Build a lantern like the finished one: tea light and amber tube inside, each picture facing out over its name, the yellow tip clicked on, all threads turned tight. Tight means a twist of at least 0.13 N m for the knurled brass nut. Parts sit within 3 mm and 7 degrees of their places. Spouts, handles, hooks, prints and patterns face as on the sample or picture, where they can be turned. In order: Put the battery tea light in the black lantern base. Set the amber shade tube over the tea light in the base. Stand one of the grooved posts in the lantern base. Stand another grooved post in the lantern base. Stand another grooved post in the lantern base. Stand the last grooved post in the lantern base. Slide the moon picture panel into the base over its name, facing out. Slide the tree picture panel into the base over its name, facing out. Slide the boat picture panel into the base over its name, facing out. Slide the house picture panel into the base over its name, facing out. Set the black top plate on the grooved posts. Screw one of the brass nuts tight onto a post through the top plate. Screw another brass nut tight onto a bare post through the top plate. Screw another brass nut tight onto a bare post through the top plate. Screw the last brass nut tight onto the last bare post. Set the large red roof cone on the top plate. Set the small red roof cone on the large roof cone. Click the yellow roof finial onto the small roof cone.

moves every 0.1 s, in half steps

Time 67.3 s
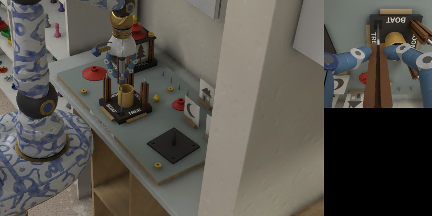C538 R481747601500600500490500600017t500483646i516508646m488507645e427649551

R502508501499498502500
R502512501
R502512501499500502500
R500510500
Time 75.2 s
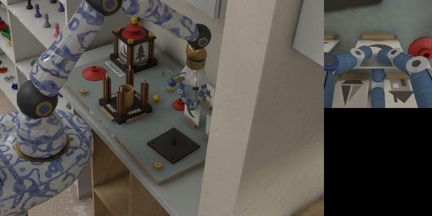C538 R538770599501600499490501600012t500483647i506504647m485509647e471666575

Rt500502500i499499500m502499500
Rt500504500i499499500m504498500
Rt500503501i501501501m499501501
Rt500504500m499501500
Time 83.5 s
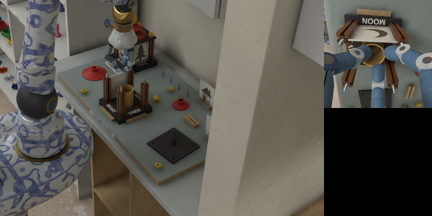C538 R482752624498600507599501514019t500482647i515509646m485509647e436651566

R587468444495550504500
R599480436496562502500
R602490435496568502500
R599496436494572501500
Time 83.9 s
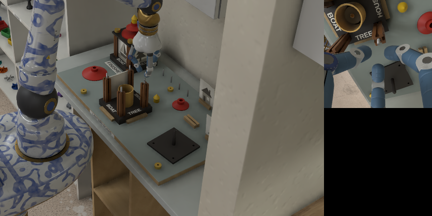C538 R502748611499600505595503469019t500482647i515509646m485509647e440651566

R599502436494574501500
R599506436494576501500
R599508436494576501500e551522536
R598510438496574499500
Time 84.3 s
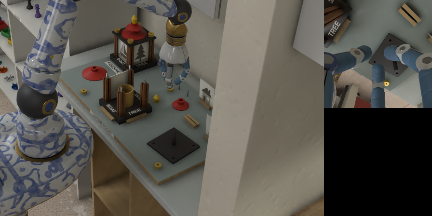C538 R523749597499600502565502424019t500482647i515509646m485509647e451655572

R598514438496572499500
R600518434497568498500
R600522434497562498500
R595526438497552498500
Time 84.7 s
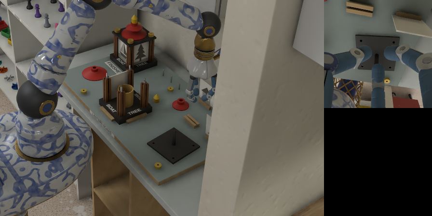C538 R544753584500600500523500403020t500482647i515509646m485509647e465663578

R587528444497538498500
R565532459499520497500
R542534472499508497500
R520532487
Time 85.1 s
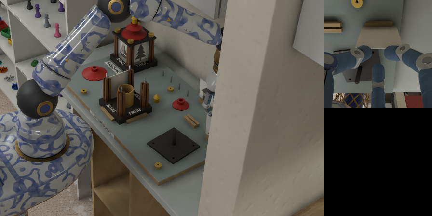C538 R556758576500600499509499400020t500482647i515509646m485509647e478673578

R507526497
R499514502
R499506502
hold
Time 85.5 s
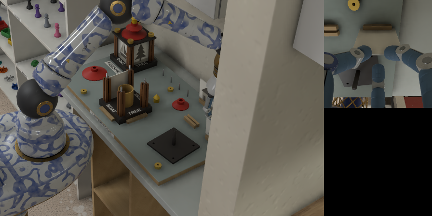C538 R556762576501600498509498400020t500482647i515509646m485509647e479674578

hold
R499506502
R497514501
R499526502
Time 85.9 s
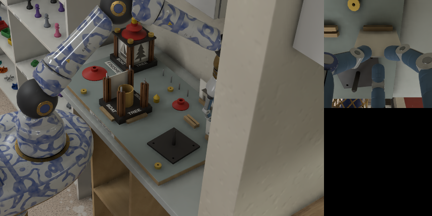C538 R556764576501600498509498400020t500482647i515509646m485509647e479674579

R500532500
R500528500
R500518500
hold
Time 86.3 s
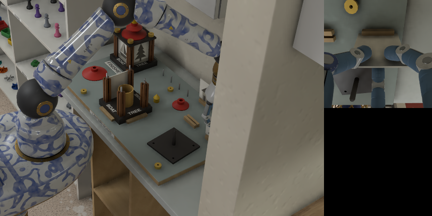C538 R556769576501600498509498400020t500482647i515509646m485509647e481676579

hold
hold
Rt500505500i496498500m505497499
hold
Rt500505500i496498500m505497500
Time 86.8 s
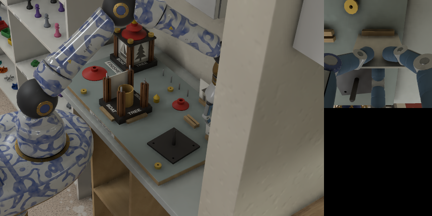C538 R556769576501600498509498400013t500485647i513508646m488507646e481676579

Rt500505500i496497500m504497500
Rt500505500i496497500m504498500
Rt500505500i496497500m505497500
Rt500499500i495497500m500500499
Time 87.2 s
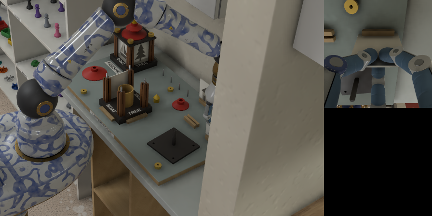C538 R556769576501600498509498400005t500490647i509505647m490506647e481676579

Ri495498500m500500499
Rt500502499i498500499m503498498
Rt500509496i492496494m512493494
Rt500515493i485492489m519489489
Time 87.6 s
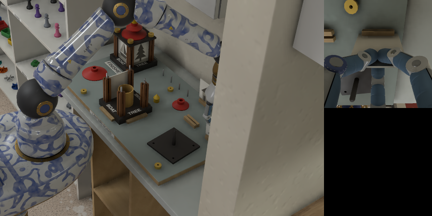C538 R556769576501600498509498400002t500491646i507503647m490505647e481676579

Rt500517491i480489486m523487485
R500496500i481490487
R500488500
R500478500
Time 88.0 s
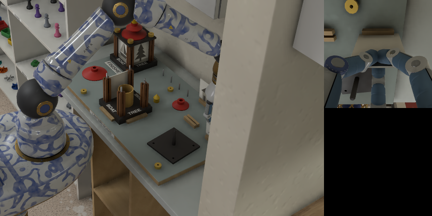C538 R556768576501600498509498400000t500493646i506502646m492505647e481676579

R498470499
R500474500
hold
hold
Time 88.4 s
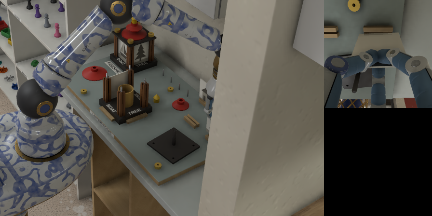C538 R556764576501600498509498400000t500493646i506502646m492505647e479674579

hold
R488490504500494500500
R473478511500486500500
R448462525500470500500
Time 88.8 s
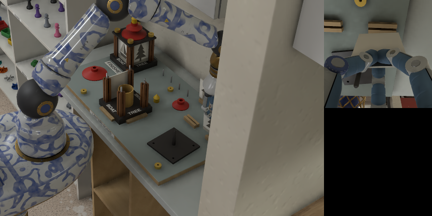C538 R554762577501600498514498401000t500493646i506502646m492505647e477672578

R424454536500452500500
R409448543500438500500
R406448546499428502500
R407450547499422502500
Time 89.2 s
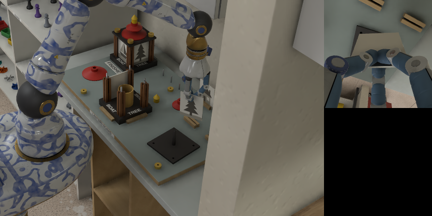C538 R534751587502600499558498419000t500493646i506502646m492505647e461660575

R407454547501418503500
R407454544501418503500
R407456544499420502500
R404456547499422502500
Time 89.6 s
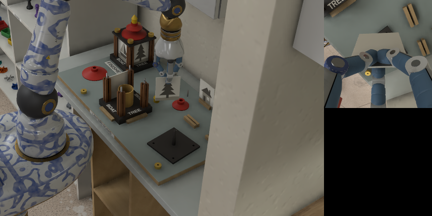C538 R515742596502600500593498464000t500493646i506502646m492505647e446652566

R401458550499426502500
R403464549499436502500
R409470543501448503500
R425484537501468503500
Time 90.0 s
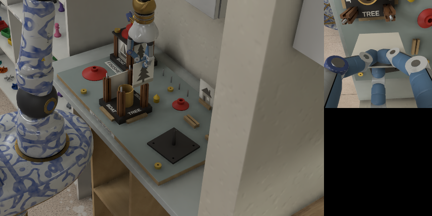C538 R496735605501600500600499505000t500493646i506502646m492505647e434649558

R444496528501484503500
R467510517
R487514508
R496512502
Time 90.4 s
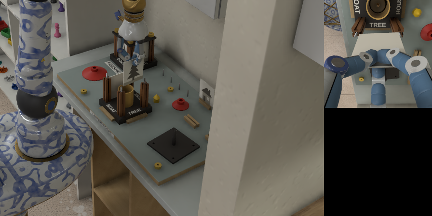C538 R490737608501600500600499509000t500493646i506502646m492505647e432649556

R500504500
hold
hold
R500500500
R500502500497504498500
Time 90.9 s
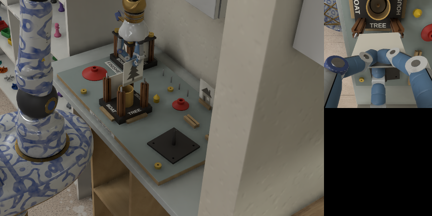C538 R490738608500600500600500509000t500493646i506502646m492505647e432649556

R500506500492506497500
R500508500492506497500
R500510500493506496500
R500510500
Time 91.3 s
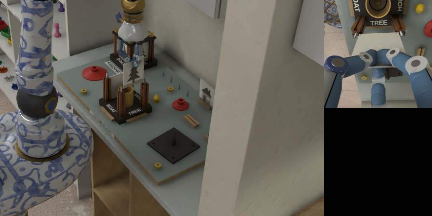C538 R490739608502600496600498505000t500493646i506502646m492505647e433649558

R500510500
R500510500
R500510500
R500508500
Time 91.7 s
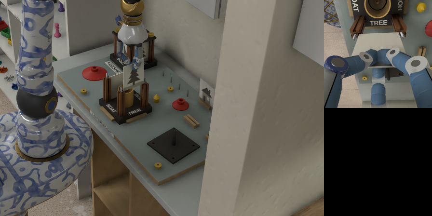C538 R490741608503600495600497504000t500493646i506502646m492505647e433649559

R500506500
hold
R500502500
hold
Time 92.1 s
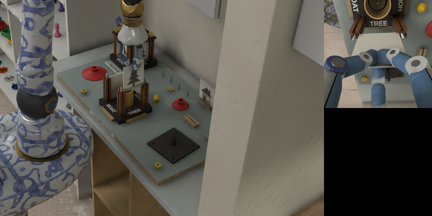C538 R490742608503600495600497504000t500493646i506502646m492505647e434649559

hold
R500510500
R500524500
R500546500
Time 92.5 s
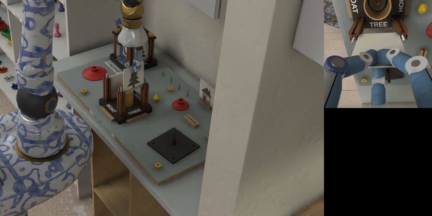C538 R490745608503600495600497504000t500493646i506502646m492505647e434649560

R500564500
R500570500
R501566498
R499552497500500500500
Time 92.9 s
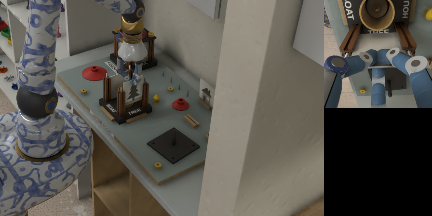C538 R490757608503600494600497504000t500493646i506502646m492505647e438651566

R498536499
R498522499
R502514501
R500508500
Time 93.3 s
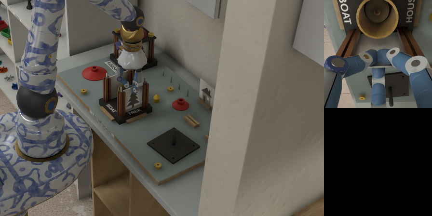C538 R489764608503600494600497504000t500493646i506502646m492505647e440652568

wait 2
Rt500508496i490495494m511493493
Rt500499500i499500500m500499500
Ri501500500m499500500
Rt500498500i501501500m499501500
Rt500498499i502501499m499501499
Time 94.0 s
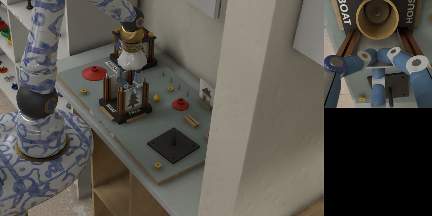C538 R489764608503600494600497504003t500491647i508503646m490507648e440652568

Ri502502499m498501499
Rt500493500i507505500m494503499
Ri507505501
Rm497501500
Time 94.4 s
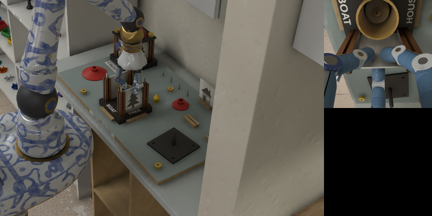C538 R489765608503600494600497504015t500485646i513506646m486509646e440652569

hold
R500496500t500499500
R500488500
R500476500i500501500
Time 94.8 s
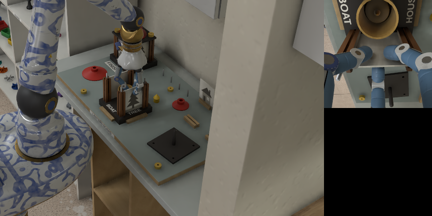C538 R489764608503600494600497504018t500483646i515508646m485509646e440651568

R500462500
R507452490500496500500
R515450474499488502500
R533452450501474503500
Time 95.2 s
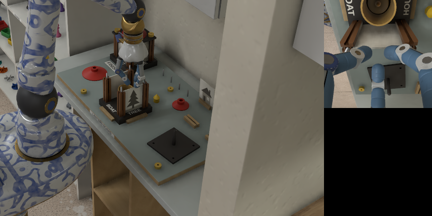C538 R490756607503600495600497507019t500483646i515509646m485509646e437650563

R554458428501462503500
R572466416501450503500
R584474416499442504500
R594480425498436503500
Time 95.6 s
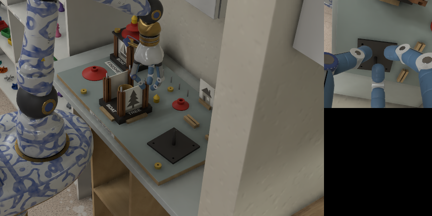C538 R505747590502600496591500541019t500483646i515509646m485509646e438650559

R604488439499432502500
R612494456502430501500
R617500474501428503500
R620506495502428501500
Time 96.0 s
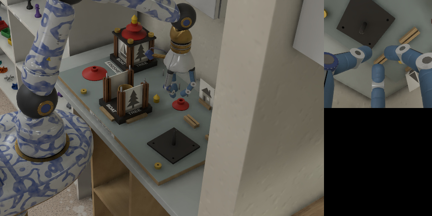C538 R527745580501600497561502579019t500483646i515509646m485509646e453654565

R621512517502428501500
R617518536503432499500
R612524552501436498500
R602530567502444497500
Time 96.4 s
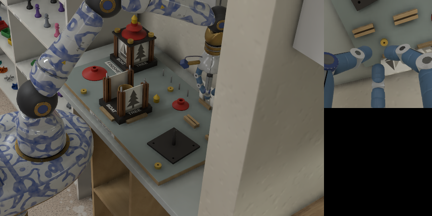C538 R551748586500600498517502599019t500483646i515509646m485509646e474667571

R592536575504452498500
R574544570503466499500
R550552555501482498500
R526548536
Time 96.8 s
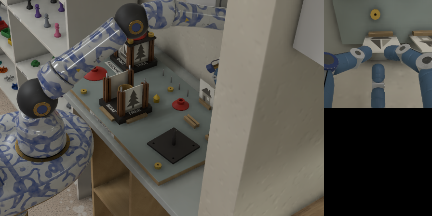C538 R567757600500600498491502600019t500483646i515509646m485509646e490685576

R511536519
R503522507
R499512502
hold
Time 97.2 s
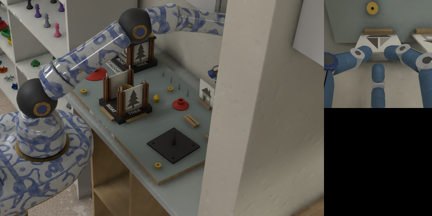C538 R568762602501600498491502600019t500483646i515509646m485509646e491688578

hold
hold
R499506502
R499514502e499504509
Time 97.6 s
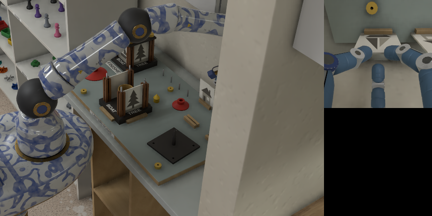C538 R568763602501600498491502600019t500483646i515509646m485509646e491687578

R500526500500498500500
R500534500
R500528500
R500518500
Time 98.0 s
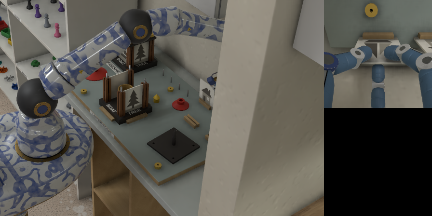C538 R568769602501600498490502599019t500483646i515509646m485509646e492689579

hold
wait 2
Rt500502500i498499500m502499500
Rt500504500i496498500m504498500
Rt500504500
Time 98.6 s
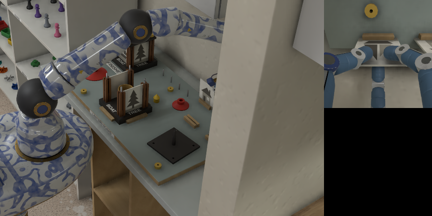C538 R568770602501600498490502599016t500484646i514508646m486508647e492689579

Rt500504500i496498500m504497500
Rt500504500i496497500m504497500
Rt500504500i496497500m504497500
Rt500504500i496497500m502499500
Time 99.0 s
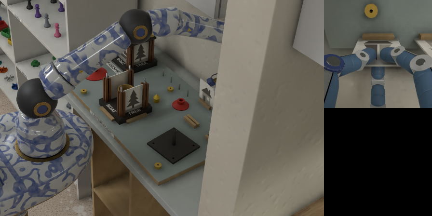C538 R568770602501600498490502599007t500489646i510506647m490506647e492689579

Rt500505500i495498500m500500499
Rt500505500i495498500m500500499
Ri497499499m502499499
Rt500506496i492495494m510494495
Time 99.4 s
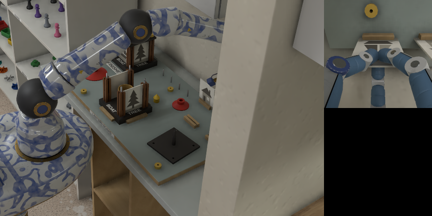C538 R568770602501600498490502599003t500492647i507504648m489507647e492689579

Rt500511493i485491489m518490490
Rt500515489i480488484m522487485
R498492499t500515491i481489486
R498482499i480489486
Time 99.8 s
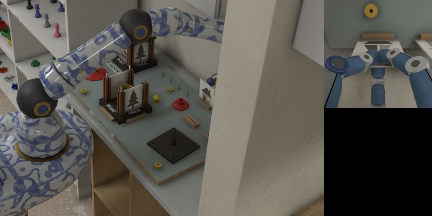C538 R568769602501600498490502599000t500493646i506503646m491505646e492689579

R500474500
R500472500
R500480500
hold
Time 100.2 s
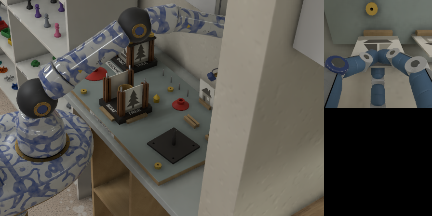C538 R568764602501600498490502599000t500493646i506503646m491505646e491688579

hold
hold
R488492490
R475484476
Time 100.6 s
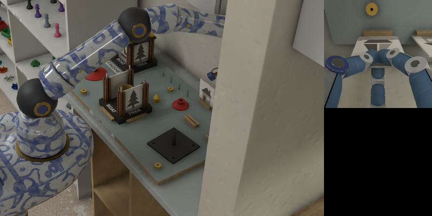C538 R567764601501600498490502599000t500493646i506503646m491505646e490686578

R449470457
R426462442
R406454436
R396450439
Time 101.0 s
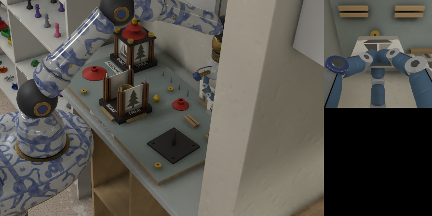C538 R556758592502600499490501600000t500493646i506503646m491505646e477670572

R390450449
R385450460
R381448474
R380448486
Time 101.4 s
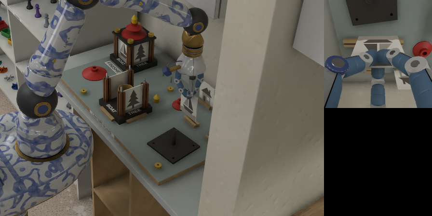C538 R530747582502600500490500600000t500493646i506503646m491505646e455655563

R379452502
R379454517
R380456534
R384460546
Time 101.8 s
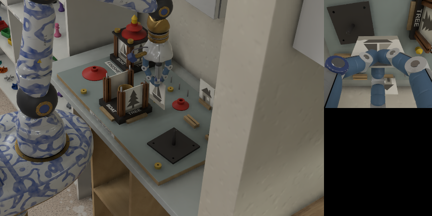C538 R505737584502600500490500600000t500493646i506503646m491505646e433649554

R388466561
R395472572
R406482582
R417492582
